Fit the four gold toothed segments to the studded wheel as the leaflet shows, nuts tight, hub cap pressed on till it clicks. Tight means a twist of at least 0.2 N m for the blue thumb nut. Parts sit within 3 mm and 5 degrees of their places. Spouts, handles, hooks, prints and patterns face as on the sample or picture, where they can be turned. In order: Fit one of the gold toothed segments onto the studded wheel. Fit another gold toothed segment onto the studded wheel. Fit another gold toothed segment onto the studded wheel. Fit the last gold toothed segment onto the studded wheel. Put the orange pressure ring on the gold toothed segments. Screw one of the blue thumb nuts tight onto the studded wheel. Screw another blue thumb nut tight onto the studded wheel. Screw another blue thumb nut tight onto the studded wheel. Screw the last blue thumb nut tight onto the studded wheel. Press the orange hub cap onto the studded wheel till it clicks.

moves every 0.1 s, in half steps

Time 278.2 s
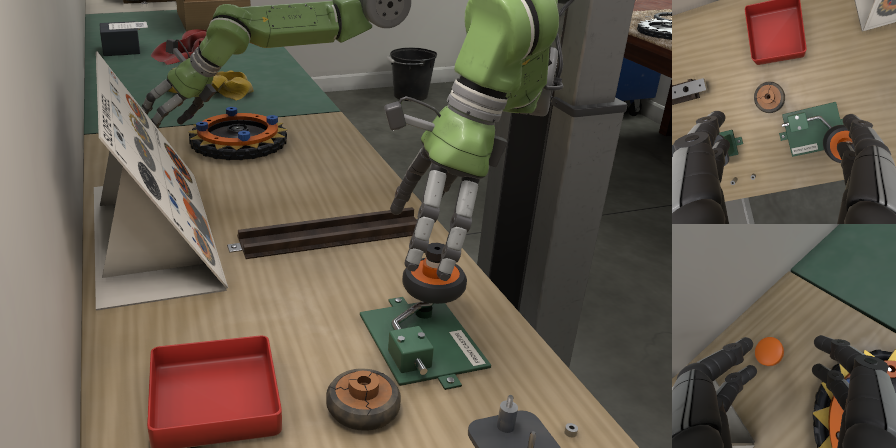C529 R412636606438576519546516588068t518458647i518542647m482542646r482458646e523578618 L525606430469595491497508600126t518574647i518426647m482426647r482574647e567581501

R456510474526468500500
R455514476510488502500
R468518485
R487520494
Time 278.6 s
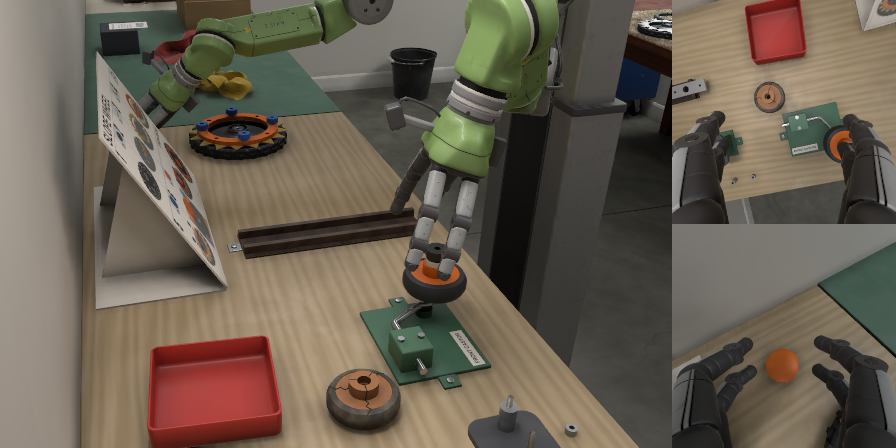C529 R402640600434573519527500596068t518458647i518542647m482542646r482458646e514575614 L525606430469595491497508600126t518574647i518426647m482426647r482574647e567581501

R498512500
hold
R504498503500500500500
hold
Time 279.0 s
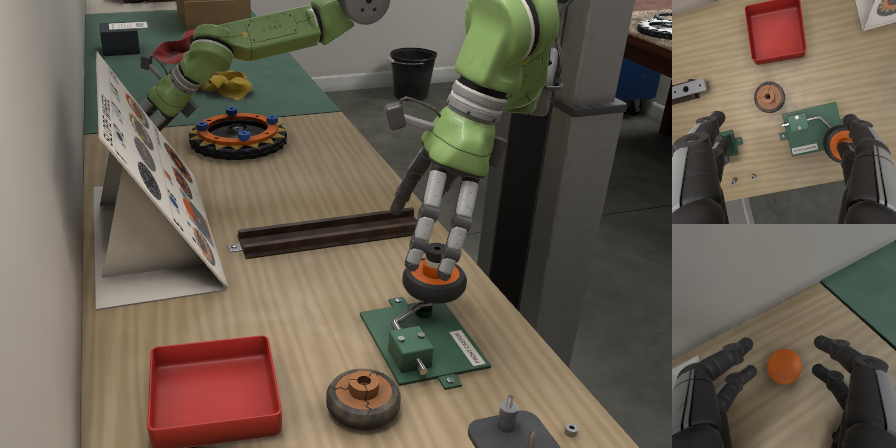C529 R402641600434573519527500596068t518458647i518542647m482542646r482458646e513575613 L526606430469595491497508600126t518574647i518426647m482426647r482574647e567582501

hold
hold
hold
hold
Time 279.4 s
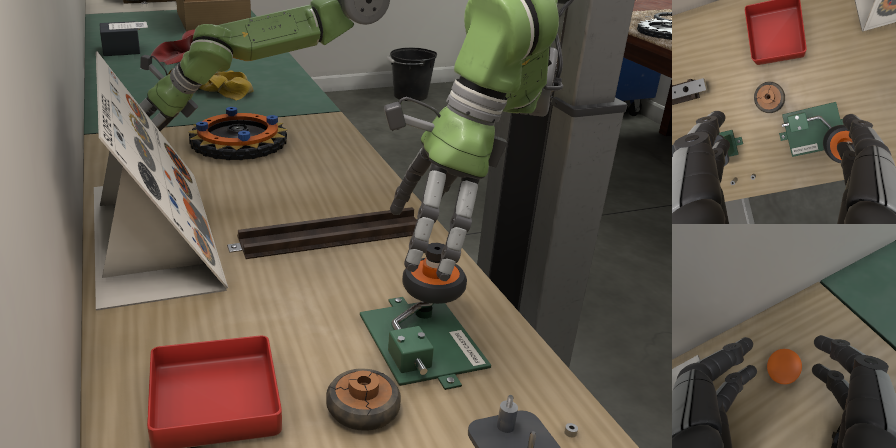C529 R402641599434573519527500596068t518458647i518542647m482542646r482458646e513575613 L525606430469595491497508600126t518574647i518426647m482426647r482574647e567581501

hold
R495514503
R489530504
R487538506
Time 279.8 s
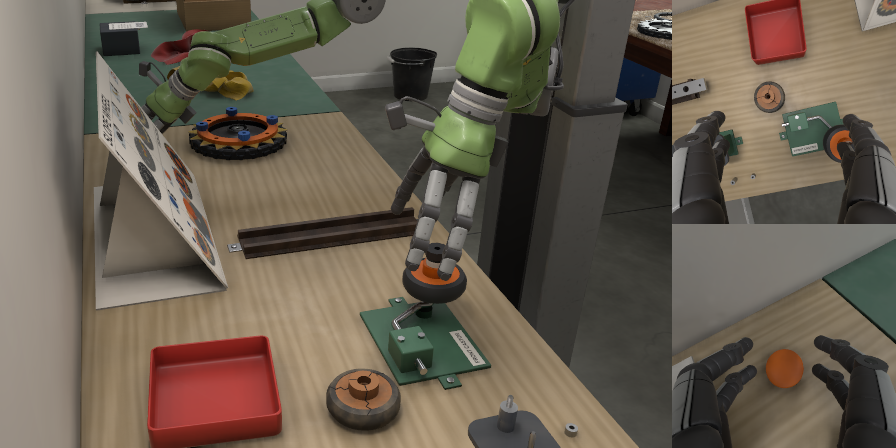C529 R400646600434573519527500596068t518458647i518542647m482542646r482458646e511575613 L526606430469595491497508600126t518574647i518426647m482426647r482574647e567582501

R489540506
R493532505
R497520504
R502510502
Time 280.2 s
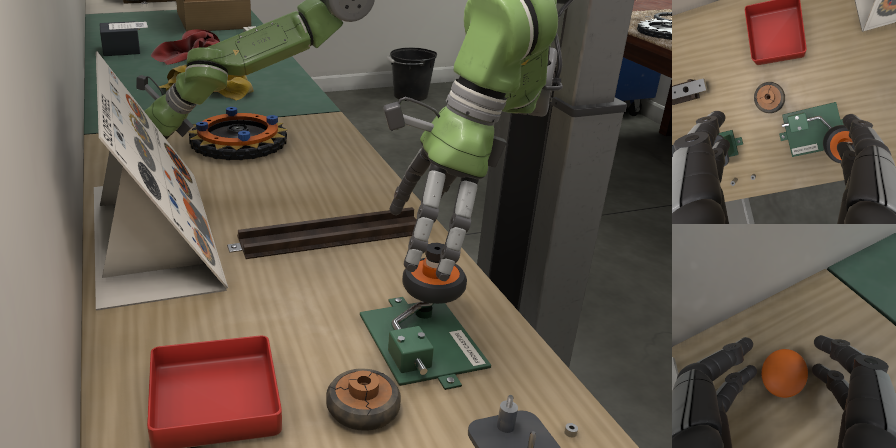C529 R398652600434573519527500596068t518458647i518542647m482542646r482458646e506574612 L525606430469595491497508600126t518574647i518426647m482426647r482574647e567582501

hold
hold
Rt500503500i500497500m500497500r500503500
Rt500508500i500492500m500492500r500508500
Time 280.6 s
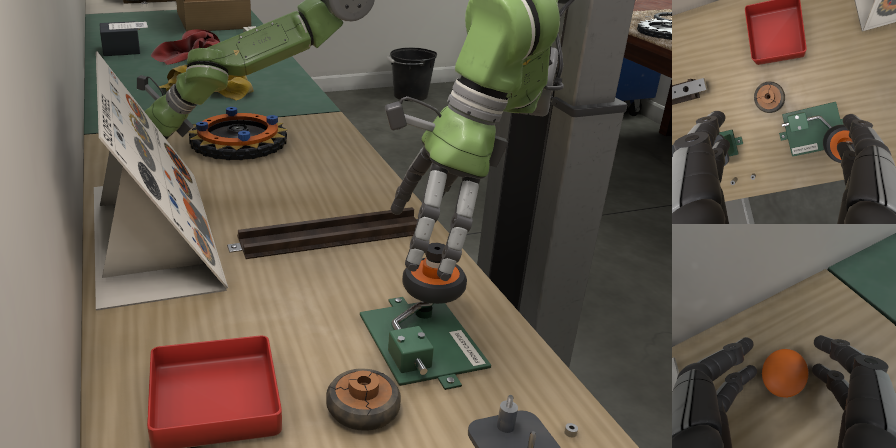C529 R398652600434573519527500596067t518458647i518542647m482542646r482458646e506573611 L526606430469595491497508600126t518574647i518426647m482426647r482574647e567581501

Rt500501500i500498500m500498500r500502500
Rt500510499i500485498m500484498r500516498
Rt500524494i500467490m500465490r500535490
Rt500537487i500451478m500449478r500550478
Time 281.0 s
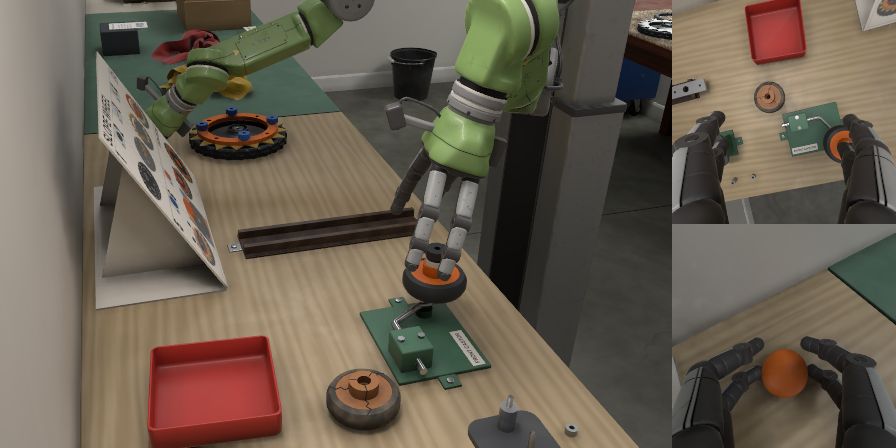C529 R398652600434573519527500596025t518477644i518518643m482533646r482468646e506573611 L525606430469595491497508600126t518574647i518426647m482426647r482574647e567582501

Rt500532486i500458477m500450475r500550475
Rt500486505i500520507m500496501r500502501
Ri500529512r500502501
Rm500495501r500503501
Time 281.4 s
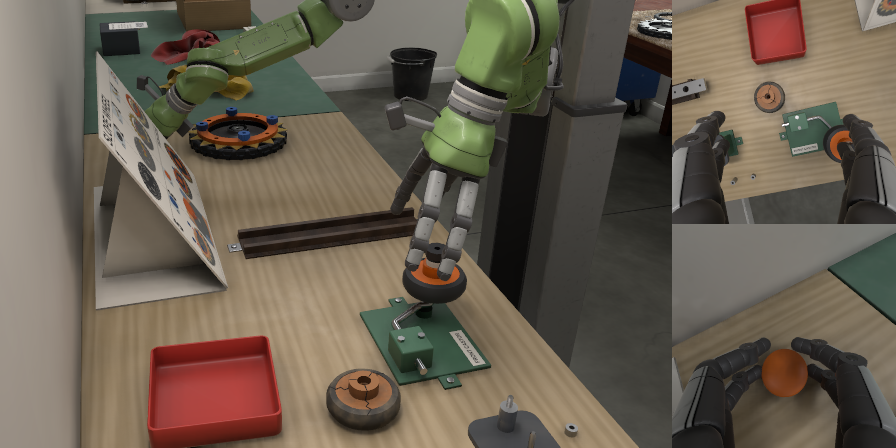C529 R398652600434573519527500596031t518474646i518522645m482534647r482466647e506573611 L526606430469595491497508600126t518574647i518426647m482426647r482574647e567581501

Rr500505501
Rm500493500r500506500
R501500504t500499500m500492500r500507500
R501494504
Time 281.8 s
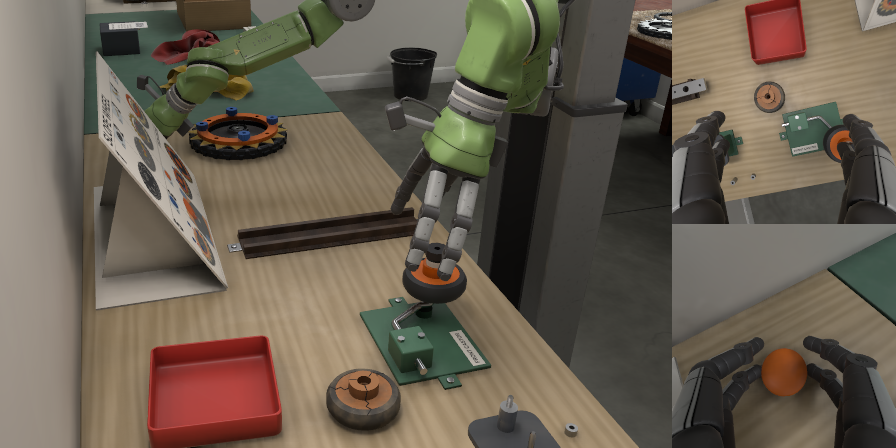C529 R398652600434573519527500596043t518470646i518530646m482533648r482466648e506574612 L526606430469595491497508600126t518574647i518426647m482426647r482574647e567581501

R501484504m500491499r500508499
R500470502r500510498
R500460502m500490498
R502460502r500511498
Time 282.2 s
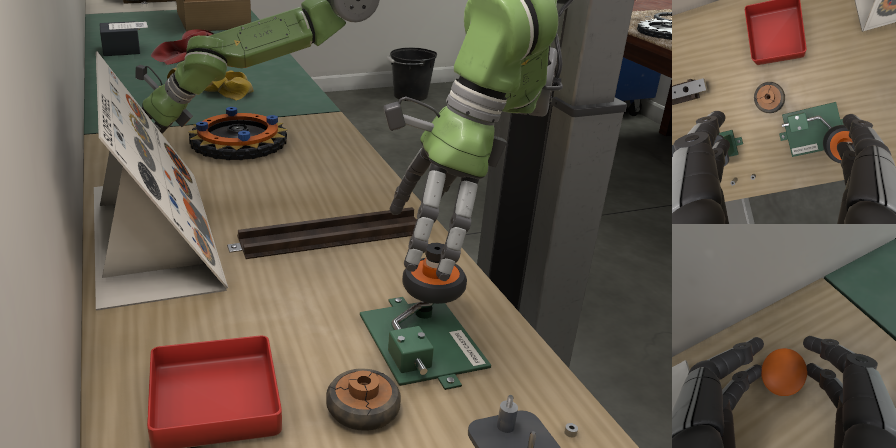C529 R398646600434573519527500596044t518470646i518530646m482533648r482466647e508574612 L525606430469595491497508600126t518574647i518426647m482426647r482574647e567582501

R502466502m500489497r500511498
R502480502m500488497r500512498
Rr500513497
Rm500487497
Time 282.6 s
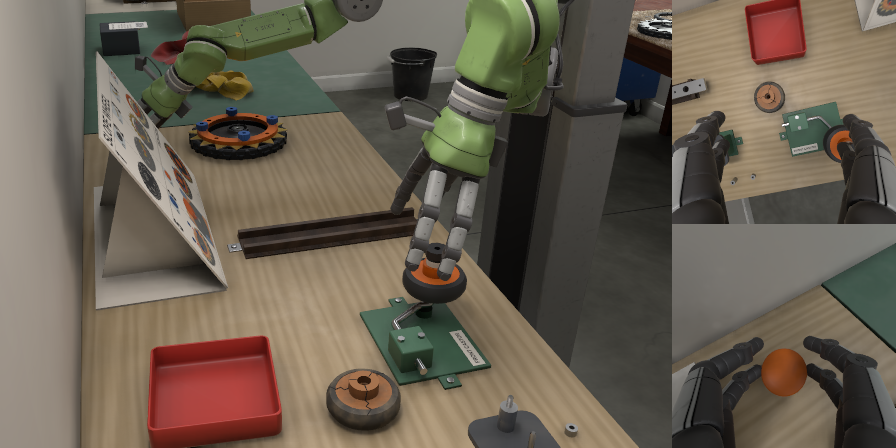C529 R398642600434573519527500596044t518470646i518530646m482533647r482467647e510574613 L525606430469595491497508600126t518574647i518426647m482426647r482574647e567581501

Rr500514497
Rm500486497r500514497
R504494503r500515497
R513482508498502500500m500485496
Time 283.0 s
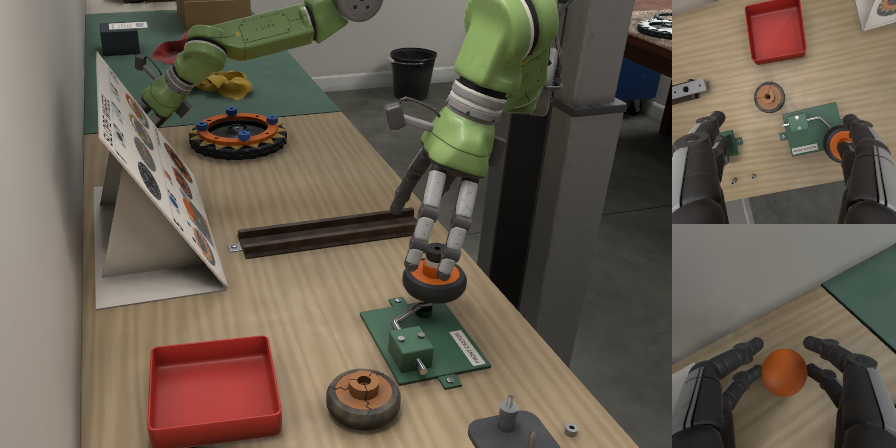C529 R399641601434573519527500596044t518470646i518530646m482533647r482467647e510574613 L525606430469595491497508600126t518574647i518426647m482426647r482574647e567582501

R528472517498504500500m500484496r500516496
R548460528500506500500r500517496
R568458540500508500500m500483496
R583470548500508502500r500518496
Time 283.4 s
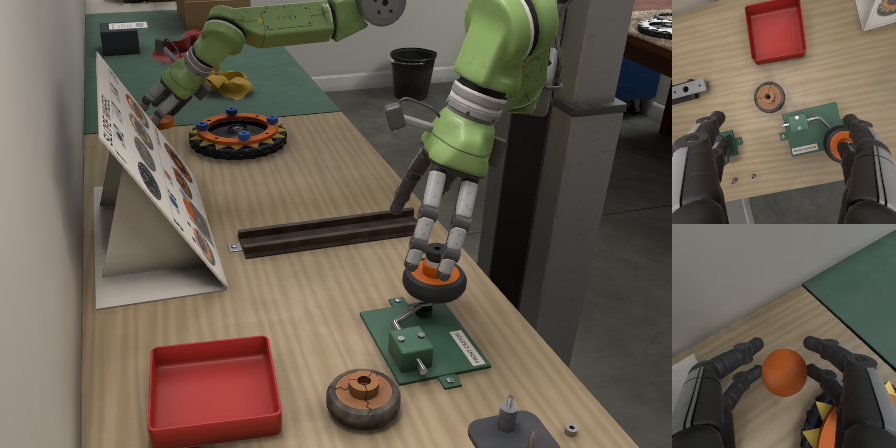C529 R410634607435573521532501595044t518470646i518530646m482533647r482467647e522577617 L525606430469595491497508600126t518574647i518426647m482426647r482574647e567582501

R592484554500510500500m500482496
R596496557500510500500r500519495
R592502554502510500500m500481495
R590504554502510500500r500520495
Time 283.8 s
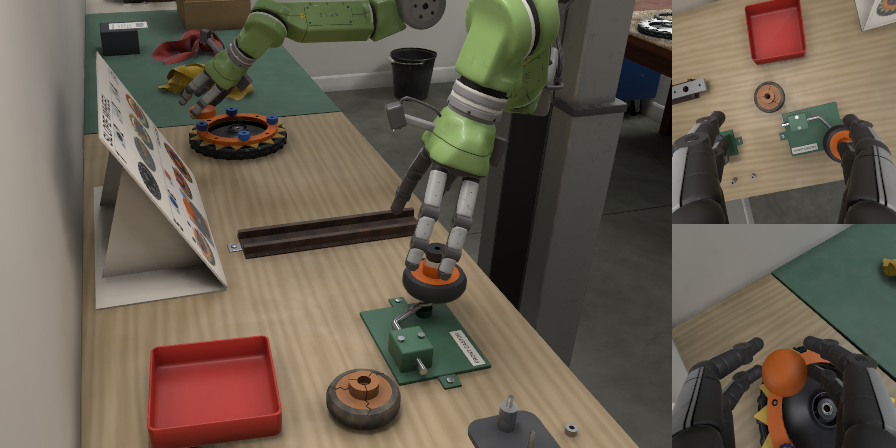C529 R431633618436573525538501593044t518470646i518530646m482533647r482467647e542580624 L526606430469595491497508600126t518574647i518426647m482426647r482574647e567581500

R585504551502510500500m500480495r500520495
R572504542502508498500r500521495
R556506532502506498500m500479494
R533512520500504500500r500522494
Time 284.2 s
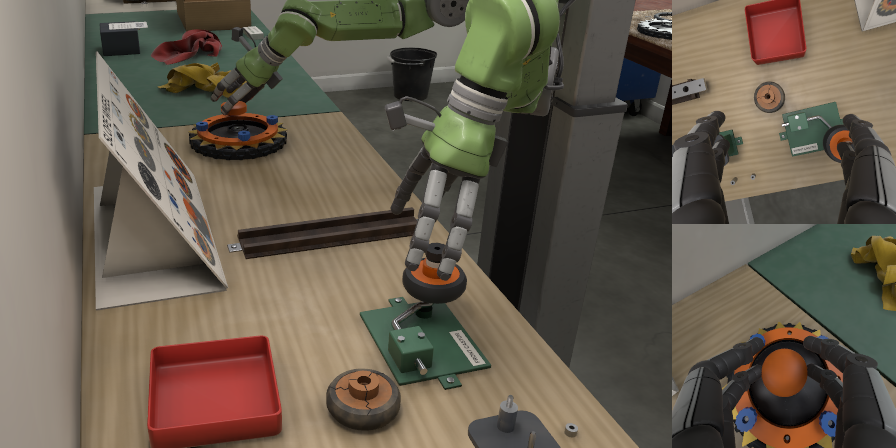C529 R445634626438573529542500591044t518470646i518530646m482533647r482467647e557580629 L526606430469595491497508600126t518574647i518426647m482426647r482574647e567581500

R516518511m500478494
R505512505500502500500m500477494
Rr500523494
Rm500476494
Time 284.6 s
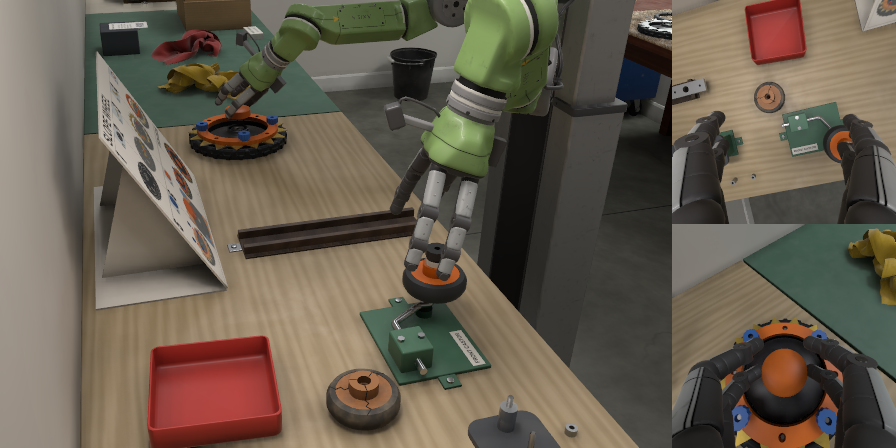C529 R446636627438573530544500590044t518470646i518530646m482533647r482467647e558580629 L525606430469595491497508600126t518574647i518426647m482426647r482574647e567581500

R502498502r500524493
Rm500475494
Rr500525493
Rm500474493
Rr500526493
hold
Rm500473492r500526492
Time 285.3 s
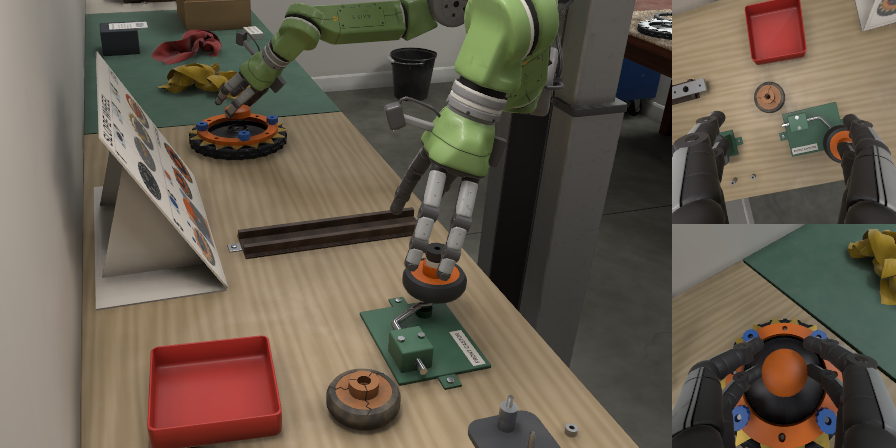C529 R446636627438573530544500590044t518470646i518530646m482533647r482467647e558580629 L525606430469595491497508600126t518574647i518426647m482426647r482574647e567581500

Rm500472492r500527492
R502500502
R500508502m500471492r500528492
R500520500
R500528500m500470491
